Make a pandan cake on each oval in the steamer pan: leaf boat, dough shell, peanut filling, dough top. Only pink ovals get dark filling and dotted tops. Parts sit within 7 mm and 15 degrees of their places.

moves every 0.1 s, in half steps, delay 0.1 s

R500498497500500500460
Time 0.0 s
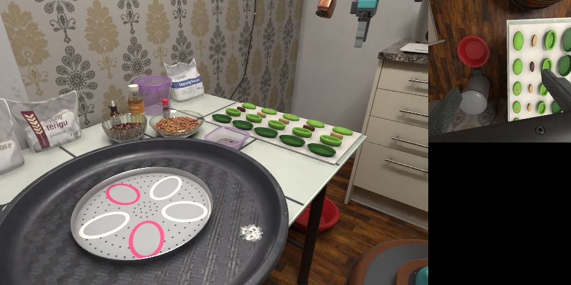C528 R613538493500600500450500413110

R496500493500500500460
R492504486500502500467
R482514470500504500500
R471524453500506500500
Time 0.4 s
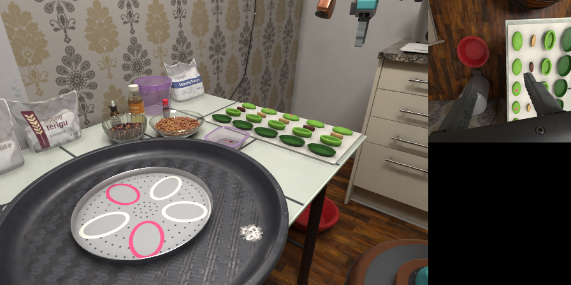C528 R612540492500600500449500414065

R455536434500510500500
R446546419501512501500
R437556410501512501500
R437560407501512501500
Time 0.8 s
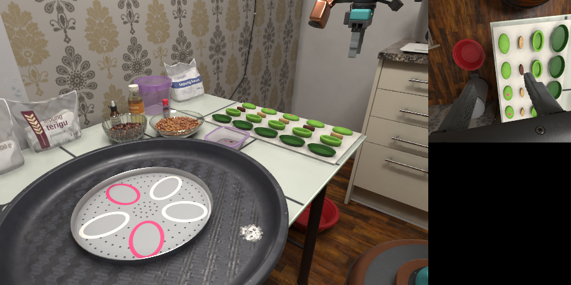C528 R603548479500600500444500417065

R436564409500512500500
R439566412500512500500
R440572413499512501500
R443576416500512503500
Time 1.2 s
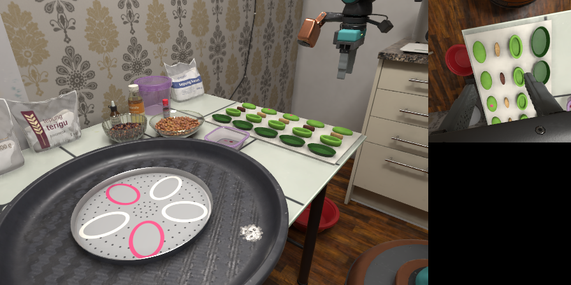C528 R591560464501600500438501422065

R446582422500512503500
R448586425500510503500
R453592432499510501500
R457598439499508501500
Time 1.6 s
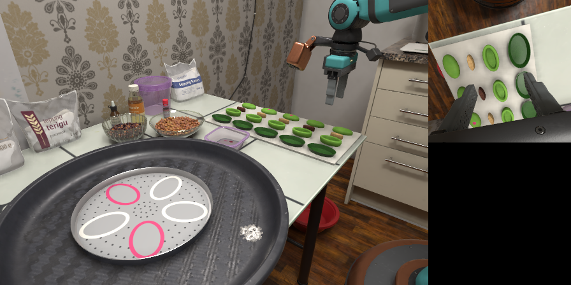C528 R582575450500600500433500426065

R467596452500508500500
R475586463
R485566476
R492546486500502503500
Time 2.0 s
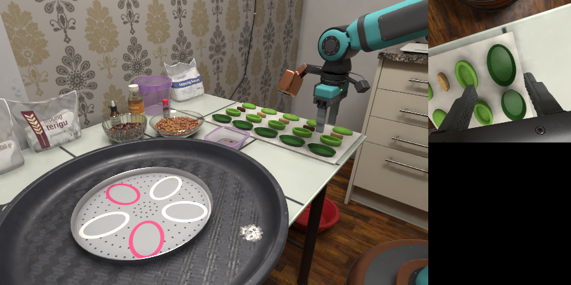C528 R576591443501600500430501428065

R496524493
hold
hold
R501498499500500500500
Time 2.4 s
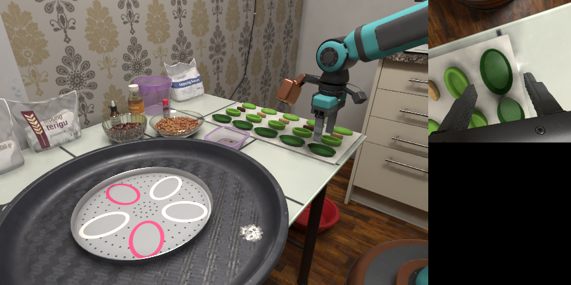C528 R576595442500600500430500429065

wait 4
R501496499
hold
hold
hold
R504512501
R504526504
